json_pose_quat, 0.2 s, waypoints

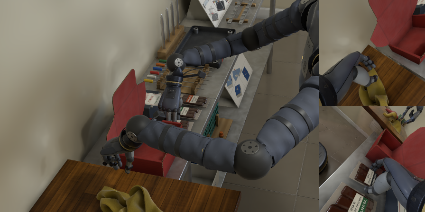R 555 -135 18, 0 0 -100, 15 99 0, 59, tips 15 12 125, 24 86 126, 6 86 125, -10 40 62, -22 40 56. L 649 290 168, 0 0 -100, -86 51 0, 23, tips 15 -28 124, 24 -65 126, 6 -65 125, -10 -40 67, -22 -39 60. Camera 293 1419 1182, 16 -81 -57, -99 -15 -7
{"right": {"position": [0.555, -0.135, 0.018], "rotation": [0.000, -0.073, -0.997, -0.002], "gripper": 0.059, "thumb": [0.015, 0.012, 0.125], "index": [0.024, 0.086, 0.126], "middle": [0.006, 0.086, 0.125], "ring": [-0.010, 0.040, 0.062], "little": [-0.022, 0.040, 0.056]}, "left": {"position": [0.649, 0.290, 0.168], "rotation": [0.001, -0.494, 0.869, 0.000], "gripper": 0.023, "thumb": [0.015, -0.028, 0.124], "index": [0.024, -0.065, 0.126], "middle": [0.006, -0.065, 0.125], "ring": [-0.010, -0.040, 0.067], "little": [-0.022, -0.039, 0.060]}}

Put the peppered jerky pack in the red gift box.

{"right": {"position": [0.555, -0.137, 0.020], "rotation": [0.002, -0.074, -0.997, 0.001], "gripper": 0.043, "thumb": [0.015, 0.016, 0.125], "index": [0.024, 0.082, 0.126], "middle": [0.006, 0.083, 0.125], "ring": [-0.010, 0.041, 0.061], "little": [-0.021, 0.041, 0.055]}, "left": {"position": [0.650, 0.289, 0.168], "thumb": [0.015, -0.027, 0.124], "index": [0.023, -0.066, 0.126], "little": [-0.021, -0.040, 0.060]}}
